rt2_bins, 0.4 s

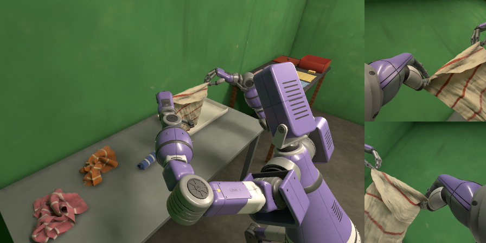R 606 -167 1236, 66 47 -58, 47 33 82, 0, tips 14 37 125, 21 49 125, 4 48 126, -13 47 121. L 603 147 1237, 67 -46 -58, -48 33 -82, 0, tips 15 -44 122, 22 -57 125, 4 -55 124, -12 -52 122. Base. Camera 8 735 1702, 53 -64 -56, -75 -66 5

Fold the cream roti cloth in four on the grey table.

0 128 128 128 128 128 128 255 128 128 128 128 128 128 128 128 128 128 128 128 128 128 128 128 128 128 255 128 128 128 128 128 128 128 128 128 128 128 128 127 79 128
